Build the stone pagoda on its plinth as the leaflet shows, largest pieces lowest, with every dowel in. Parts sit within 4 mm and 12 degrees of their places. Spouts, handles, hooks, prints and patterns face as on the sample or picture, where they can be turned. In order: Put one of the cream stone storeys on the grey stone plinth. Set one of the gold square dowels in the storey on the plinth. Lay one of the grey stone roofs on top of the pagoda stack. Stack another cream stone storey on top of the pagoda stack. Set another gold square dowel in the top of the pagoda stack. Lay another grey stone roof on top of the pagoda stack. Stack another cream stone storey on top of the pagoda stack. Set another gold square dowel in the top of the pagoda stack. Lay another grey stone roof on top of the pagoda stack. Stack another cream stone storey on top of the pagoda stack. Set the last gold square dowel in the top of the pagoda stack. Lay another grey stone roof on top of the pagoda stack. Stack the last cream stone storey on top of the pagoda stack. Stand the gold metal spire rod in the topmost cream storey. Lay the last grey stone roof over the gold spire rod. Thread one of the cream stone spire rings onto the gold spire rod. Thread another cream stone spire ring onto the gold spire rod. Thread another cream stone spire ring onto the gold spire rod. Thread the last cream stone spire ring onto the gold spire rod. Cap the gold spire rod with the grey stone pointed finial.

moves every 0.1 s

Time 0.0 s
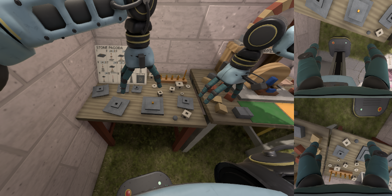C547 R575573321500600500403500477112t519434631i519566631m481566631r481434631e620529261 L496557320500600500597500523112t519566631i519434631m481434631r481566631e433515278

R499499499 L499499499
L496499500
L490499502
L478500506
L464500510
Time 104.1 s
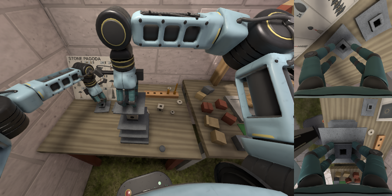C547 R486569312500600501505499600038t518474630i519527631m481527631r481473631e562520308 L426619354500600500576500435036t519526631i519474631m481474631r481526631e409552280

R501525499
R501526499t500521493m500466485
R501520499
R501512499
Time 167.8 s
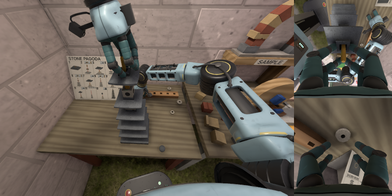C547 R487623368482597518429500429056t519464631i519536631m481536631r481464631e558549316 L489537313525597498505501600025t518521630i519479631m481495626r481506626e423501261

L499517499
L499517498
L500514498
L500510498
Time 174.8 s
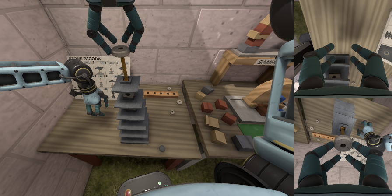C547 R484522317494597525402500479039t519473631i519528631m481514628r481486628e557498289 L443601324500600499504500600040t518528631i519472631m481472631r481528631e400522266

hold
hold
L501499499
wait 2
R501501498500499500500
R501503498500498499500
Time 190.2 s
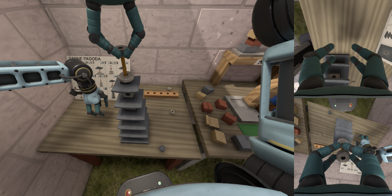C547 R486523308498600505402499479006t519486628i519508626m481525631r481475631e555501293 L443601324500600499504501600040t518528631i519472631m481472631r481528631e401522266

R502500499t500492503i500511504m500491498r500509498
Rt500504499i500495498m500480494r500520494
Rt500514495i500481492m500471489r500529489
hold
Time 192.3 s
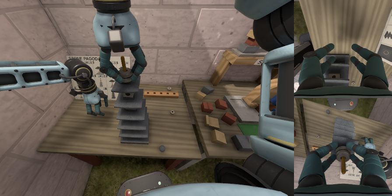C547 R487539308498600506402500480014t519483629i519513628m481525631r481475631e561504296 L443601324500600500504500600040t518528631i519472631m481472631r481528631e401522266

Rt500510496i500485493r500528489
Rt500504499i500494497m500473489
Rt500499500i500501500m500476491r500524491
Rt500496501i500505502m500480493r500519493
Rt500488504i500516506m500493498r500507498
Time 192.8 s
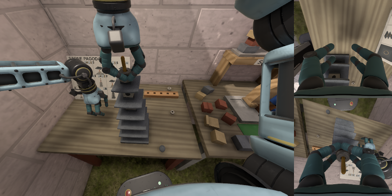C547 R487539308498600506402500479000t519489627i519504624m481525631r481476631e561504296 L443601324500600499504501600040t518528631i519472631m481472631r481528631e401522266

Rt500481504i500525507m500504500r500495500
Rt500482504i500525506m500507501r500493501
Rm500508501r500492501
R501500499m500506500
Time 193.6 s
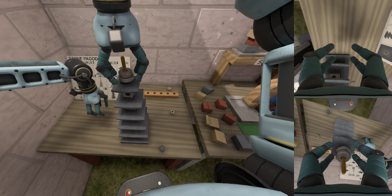C547 R487538308498600506402500479047t518468631i519532631m481532631r481468631e561504296 L443601324500600499504501600040t518528631i519472631m481472631r481528631e401522266

R501479499501500500500
R501470499
R500464499
R501460499e486489488
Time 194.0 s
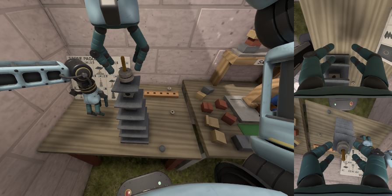C547 R487530308498600507402500480048t518468631i519532631m481532631r481468631e559502294 L443601324500600499504501600040t518528631i519472631m481472631r481528631e401522266

R503457502e484489487
R506452507t500502500i500498500m500498500r500502500e482487483
R511459515t500504499i500495499m500495499r500505499e486488484
R517472524501500500500t500502500i500498500m500499500r500502500e494491489
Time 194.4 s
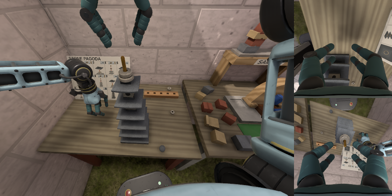C547 R489515311498600506402500479043t518471631i519529631m481530631r481470631e554498290 L443601325500600500504500600040t518528631i519472631m481472631r481528631e401522266

R522493533503499501500m500499500e510498498
R527511539506499501500t500499500i500501500
R529527543508499502500
R530537545508499502500
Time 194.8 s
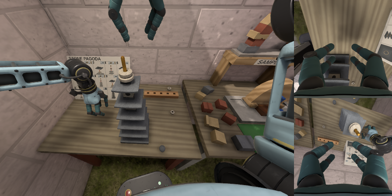C547 R496517322497599511402500479043t518470631i519530631m481530631r481470631e559499290 L443601325500600499504500600040t518528631i519472631m481472631r481528631e401522266

R530543546508499502500
R530546546507499501500e536520515
R530546546507500501500e533521513
R530547546506500501500e530521512
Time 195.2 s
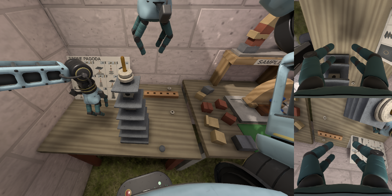C547 R506533339495598520403500478044t518470631i519530631m481530631r481470631e571505295 L443601324500600500504500600040t518528631i519472631m481472631r481528631e400522265

R531546546506500501500e528523512
R531547546506499501500e525524511
R530547546506499501500e523525510
R530547546506499501500e521525509
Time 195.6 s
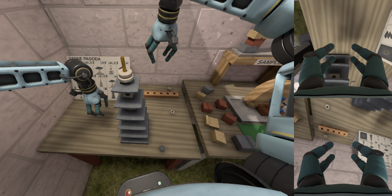C547 R516549355494597525403500477044t518470631i519530631m481530631r481470631e580513299 L443601324500600500504500600040t518528631i519472631m481472631r481528631e400522265

R529547546507499502500
R529548545507499502500
R528549544507500502500
R528551543507500501500
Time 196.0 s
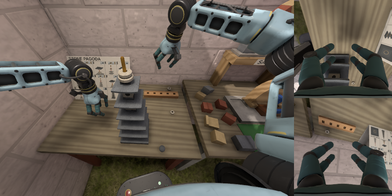C547 R525565370491594532403499476044t518470631i519530631m481530631r481470631e586522302 L443601324500600500504500600040t518528631i519472631m481472631r481528631e400522265

R527552542506500501500e508524508
R527554541506500501500e505524508
R526554540505500501500e502524509
R525556538505500501500e499525510
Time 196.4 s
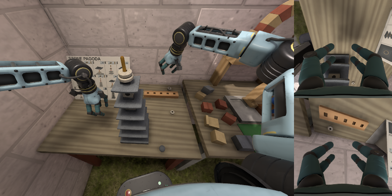C547 R534582384490593537403499475044t518470631i519530631m481530631r481470631e589529304 L443601324500600500504500600040t518528631i519472631m481472631r481528631e400522265

R524556537505499501500
R523557537506499501500
R523558536506499501500
R522559535507500501500
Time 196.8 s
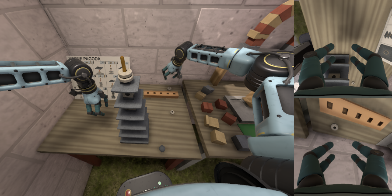C547 R541601396489590541403500474044t518470631i519530631m481530631r481470631e588538308 L443601324500600500504500600040t518528631i519472631m481472631r481528631e400522265

R521558532506500501500
R518555528
R513545520
R507534512e484520507
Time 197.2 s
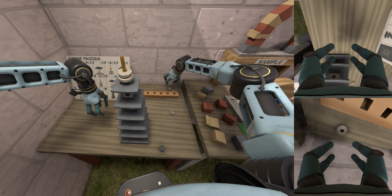C547 R547618404488589544404500474044t518470631i519530631m481530631r481470631e584549311 L443601324500600500504500600040t518528631i519472631m481472631r481528631e400522265

R502521505
hold
hold
hold
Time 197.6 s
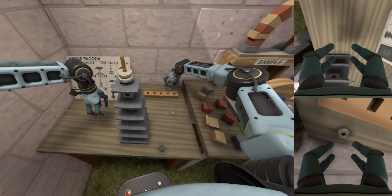C547 R547623406488588545403500474044t518470631i519530631m481530631r481470631e581552312 L443601324500600499504501600040t518528631i519472631m481472631r481528631e400522265

hold
hold
hold
R499498499
hold
R499498498
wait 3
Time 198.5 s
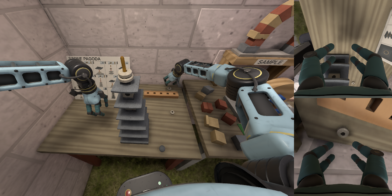C547 R547622405488588545403500474044t518470631i519530631m481530631r481470631e582552312 L443601324500600499504501600040t518528631i519472631m481472631r481528631e400522265

R500507499
R499515498
R499523498
R499526498t500506500i500494500m500494500r500506500
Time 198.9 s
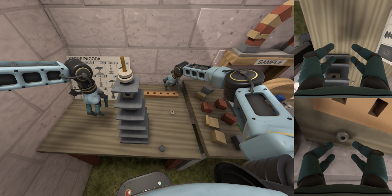C547 R547627405488588545403500474044t518470631i519530631m481530631r481470631e581554312 L443601324500600499504501600040t518528631i519472631m481472631r481528631e400522265

R500522499t500512500i500488500m500488500r500512500
R500516499t500512500i500488500m500488500r500512500
R500509498t500501499i500497499m500497499r500503499
Rt500504498i500492497m500493497r500507497
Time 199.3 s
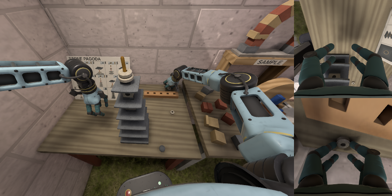C547 R547632406488588545403500474030t518477631i519524631m481520631r481480631e579557313 L443601324500600500504500600040t518528631i519472631m481472631r481528631e400522266

Rt500505498i500490496m500494497r500507497
Rt500509498i500487496m500490497r500510497
Rt500510498i500486497m500492498r500509498
Rt500510498i500485496m500493498r500507498
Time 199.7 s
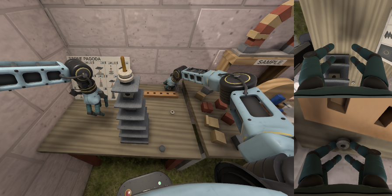C547 R547633406488588545403500474028t518478630i519523631m481511628r481490628e579558313 L443601324500600500504500600040t518528631i519472631m481472631r481528631e400522266

Rt500511497i500483495m500495498r500505498
Ri500482494m500495498r500504498
Rt500512496i500481494m500496498r500504498
Rt500513496i500479493m500496498r500505498
R500497499t500514496i500478493m500495498r500505498
R500491499i500477492m500494498r500506498
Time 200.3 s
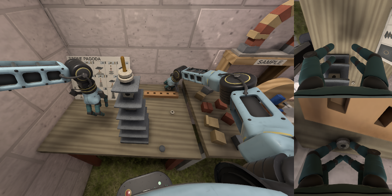C547 R547633406488588545403500474027t518479630i519522631m481507626r481494626e579558313 L443601324500600500504500600040t518528631i519472631m481472631r481528631e400522266

R498480496t500515495i500476491m500493497r500507497
R494465490t500514496i500478492m500495498r500505498e512477496 Le501500501
R489453482t500509498i500485496m500502501r500498501e516468494
R483445473t500510497i500483495m500501500r500499500
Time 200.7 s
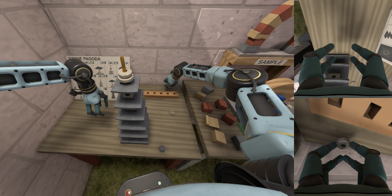C547 R545624403488588545403500474028t518479631i519522631m481507626r481494627e583551311 L443601324500600499504501600040t518528631i519472631m481472631r481528631e400522265

R478443467t500512496i500480493m500497499r500503499
R475443463500501500500t500514495i500477492m500494497r500506497
R474444461t500516494i500475490m500491496r500509496
R473445459t501518493i500472488m500490494r500511494e511470487
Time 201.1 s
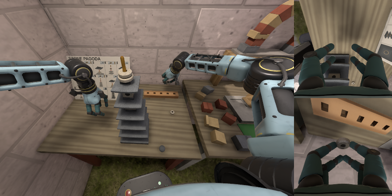C547 R538606393488588546403500475027t518479631i519522631m481506626r481494626e589540307 L443601324500600499504501600040t518528631i519472631m481472631r481528631e400522265

R472446458t501519493i500469486m500488493r500513493
R471446458r500512493
R471446458499501500500t500519493
R471446458
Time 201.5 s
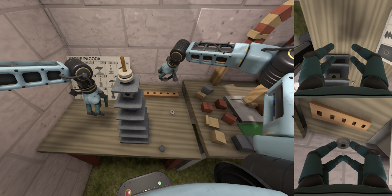C547 R529589380488588546403500475027t519479630i519522631m481506626r481495626e592532303 L443601324500600499504501600040t518528631i519472631m481472631r481528631e400522265

R472446458e496475491
R472446458e493474492
R472446458e490473492
R471446458e488474493
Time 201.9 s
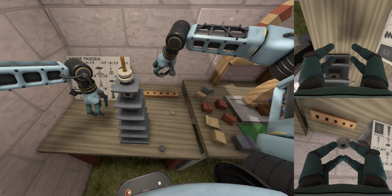C547 R520572367489588546403500476027t519479630i519522631m481506626r481495626e591524300 L443601324500600499504501600040t518528631i519472631m481472631r481528631e400522265

R471447458499501500500e485474492
R471446458e483474492
R471446458e481473491
R472446458e479473491
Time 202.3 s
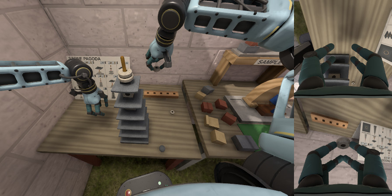C547 R511555354489588546403500477027t519479630i519522631m481506626r481495626e586515297 L443601324500600499504501600040t518528631i519472631m481472631r481528631e401522265

R472446458e477473490
R472447458e475474489
R471447458e472474487
R471447458500501500500
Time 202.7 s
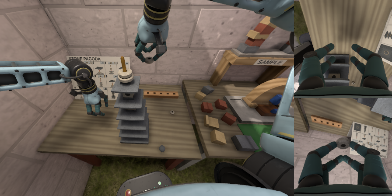C547 R502538341489588546403500477027t519479630i519522631m481506626r481495626e579506294 L443601324500600499504501600040t518528631i519472631m481472631r481528631e401522266

R471447458
R472448458
R472452457
R472459458e467480480
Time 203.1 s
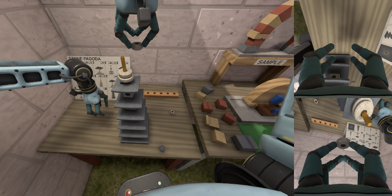C547 R493521328490588546402500478027t519479630i519522631m481506626r481495626e569499289 L443601324500600499504501600040t518528631i519472631m481472631r481528631e401522266

R475475462
R480495469500501501500
R487511479
R494518489
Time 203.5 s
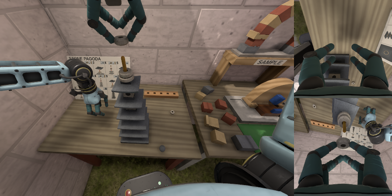C547 R485516317490588546402500479027t519479630i519522631m481506626r481495626e562495284 L443601325500600500504500600040t518528631i519472631m481472631r481528631e401522266

R499516496t500513496i500476491m500495498r500505498
R501510498t500508498i501484495m500503501r500497501
Ri501484495
Ri501484495
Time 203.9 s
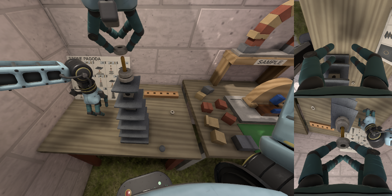C547 R485520316490588546402500479028t519479631i519522631m481508627r481492627e563495285 L443601324500600499504501600040t518528631i519472631m481472631r481528631e401522266

Ri501484495
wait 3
R501500499
R502501499
hold
hold
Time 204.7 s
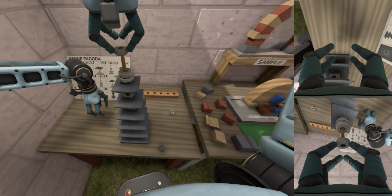C547 R485521316490588546402499479028t519478631i519522631m481508627r481492627e563496285 L443601325500600499504500600040t518528631i519472631m481472631r481528631e401522266

hold
hold
R501501499
R501503498501500499500
R501506498
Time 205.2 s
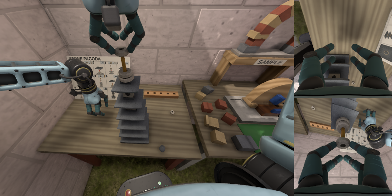C547 R485521316490588546402500479028t519478631i519522631m481508627r481492627e563496285 L443601325500600499504501600040t518528631i519472631m481472631r481528631e401522266

R501509498i501484495
R501514499i501484495
R501519499i501484495e504502503
R501523499i501484495e505503503
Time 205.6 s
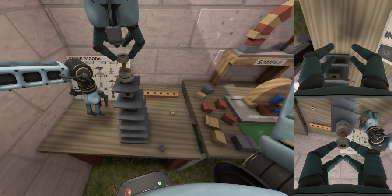C547 R485526316491588547402501479028t519478631i519522631m481508627r481492627e564496286 L443601325500600499504501600040t518528631i519472631m481472631r481528631e401522266

R501523499i501484495
R501519499i502484495
R501513499i502484495
Ri502484495
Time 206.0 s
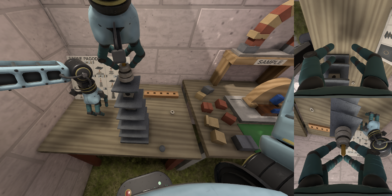C547 R485532316491588547402501479028t519478631i519522631m481508627r481492627e565497287 L443601325500600500504500600040t518528631i519472631m481472631r481528631e401522266

Ri502484495
Ri502484495
Ri502484495
Ri502484495
R501500499i502484495
Rt500505499i501492498
Rt500499500i500501500
Rt500498500i500502500m500502500r500498500
Rt500496500i500504500m500505501r500495501
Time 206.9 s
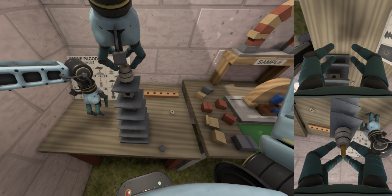C547 R485533316491588547402501479032t519477631i519525631m481509627r481491627e566497287 L443601325500600500504500600040t518528631i519472631m481472631r481528631e401522266

Rt500492500i500508500m500513502r500486502
Rm500515503r500484503
Rt500497500i500503500m500514503r500486503
Rm500510502r500490502
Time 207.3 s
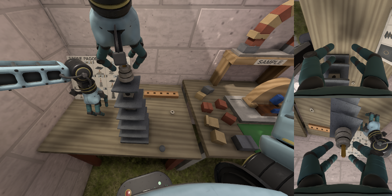C547 R485533316491588547402501479045t519470631i519531631m481522630r481477630e566497287 L443601325500600499504501600040t518528631i519472631m481472631r481528631e401522266

R501496499i500498500
R501491499m500504501
R500482499
R500473498r500499500
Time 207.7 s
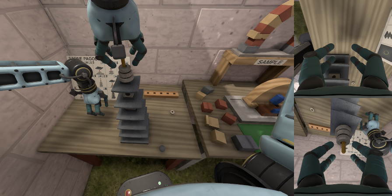C547 R485529316490588546402501479042t519471631i519529631m481528631r481472631e565497287 L443601325500600499504501600040t518528631i519472631m481472631r481528631e401522266

R501465499
R502459499e490492490
R505457502e492492489
R511459504
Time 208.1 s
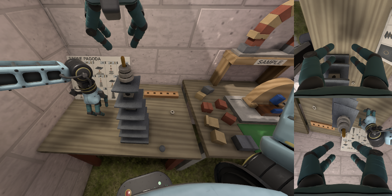C547 R486517317491588546402501479042t519471631i519529631m481529631r481471631e563495284 L443601325500600499504501600040t518528631i519472631m481472631r481528631e401522266

R518471508499501500500t500503499i500496499m500496499r500503499
R524488512497502500500t500506499i500490498m500491498r500509498
R529509515494503499500t500502500i500496500m500496500r500503500
R533527518492504499500i500501501m500501501r500499501
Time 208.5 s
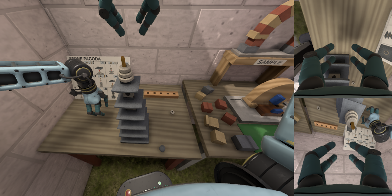C547 R493514321492590543402500481033t519474631i519523631m481523630r481476630e565495285 L443601325500600500504500600040t518528631i519472631m481472631r481528631e401522266

R536541519491505499500i500504501m500504501e532518516
R537550520491505499500e536521516
R538554520491505499500e536523515
R538556520491504499500e535526514
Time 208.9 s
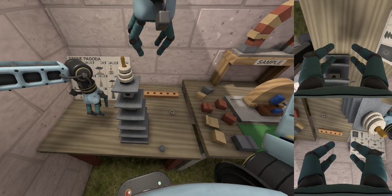C547 R505530327494594534401499486037t519473631i519527631m481527631r481473631e577502290 L443601324500600500504500600040t518528631i519472631m481472631r481528631e401522266

R538556520491504499500e534528513
R537557519491504499500e531529511
R536557519491504499500e529529510
R535559518491504499500e526529509
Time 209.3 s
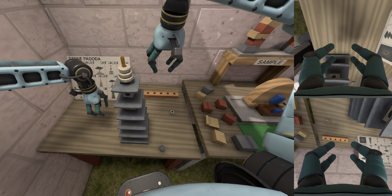C547 R517548334496597525400499491037t519473631i519527631m481527631r481473631e588511293 L443601324500600500504500600040t518528631i519472631m481472631r481528631e400522265

R533560517491504499500e524529508
R532561516493504499500e522529506
R530562515494503499500e520529505
R528562514495502499500e518529504
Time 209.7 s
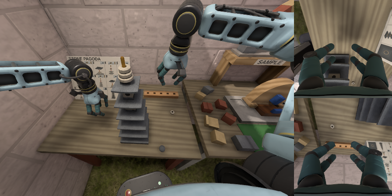C547 R527569339498599517400499495037t519473631i519527631m481527631r481473631e595521295 L443601324500600500504500600040t518528631i519472631m481472631r481528631e400522265

R527563513495502499500e515528504
R525564512496502499500e512526504
R524565512496503499500e509525505
R522566511495503499500e506524506
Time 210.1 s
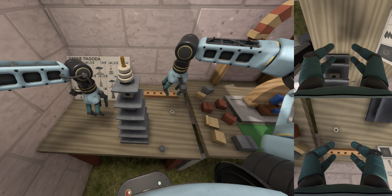C547 R535590343499599511400499497037t519473631i519527631m481527631r481473631e600529296 L443601324500600500504500600040t518528631i519472631m481472631r481528631e400522265

R521566511495503499500e503523507
R520565510495502499500e501523508
R518563509496502500500e499521508
R515560507498501500500e499524508
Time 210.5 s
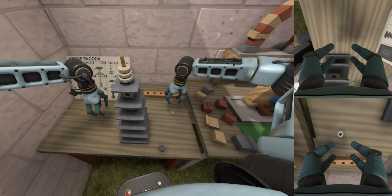C547 R542611347500600505400500500037t519473631i519527631m481527631r481473631e601537299 L443601324500600500504500600040t518528631i519472631m481472631r481528631e400522265

R511551504e499525507
R506538502
R502524500
hold
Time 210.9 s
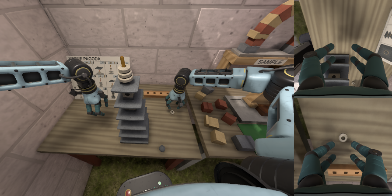C547 R544623348500600505400500500037t519473631i519527631m481527631r481473631e601543300 L443601324500600500504500600040t518528631i519472631m481472631r481528631e400522265

hold
R500500499
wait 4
R499499499
hold
hold
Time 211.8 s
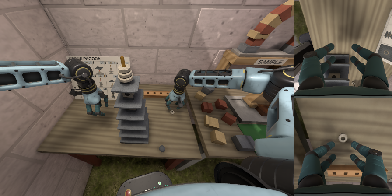C547 R544624348500600505400500500037t519473631i519527631m481527631r481473631e601544300 L443601324500600499504501600040t518528631i519472631m481472631r481528631e400522265

R499507499
R499515499
R499523499
R499526499t500506500i500494500m500494500r500506500
